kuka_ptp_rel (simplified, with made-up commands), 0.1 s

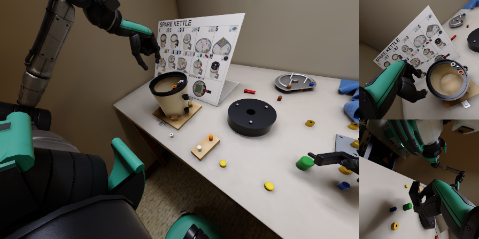R joints 80 50 -57 103 133 -83 -94, 439 -65 84, 1 50 -87, -74 59 33, 4, tips 15 33 124, 16 58 125, 6 45 62, -10 42 56, -22 42 51. L joints 132 105 -80 117 92 -87 12, 423 457 201, 0 1 -100, -100 0 0, 22, tips 15 -21 124, 15 -72 125, 6 -43 74, -10 -40 66, -21 -39 60. Torso joints 125. Base. Head 44 34. Camera 189 61 356, 41 58 -71, 66 -72 -20

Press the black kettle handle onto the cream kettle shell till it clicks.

R: PTP_REL {A1 1.56, A2 -2.70, A3 -0.92, A4 -0.98, A5 -0.59, A6 0.98, A7 5.51}
R: GRIP(0.0)
L: GRIP(6.7)
L: SET_thumb({thumb_x -1.9, thumb_y 16.8, thumb_z 3.8})
L: SET_index({index_x -2.8, index_y -16.5, index_z 4.8})
L: SET_middle({middle_x 0.0, middle_y 0.0, middle_z 3.0})
L: SET_ring({ring_x -1.0, ring_y 0.0, ring_z 2.0})
L: SET_little({little_x 0.0, little_y 0.0, little_z 2.0})
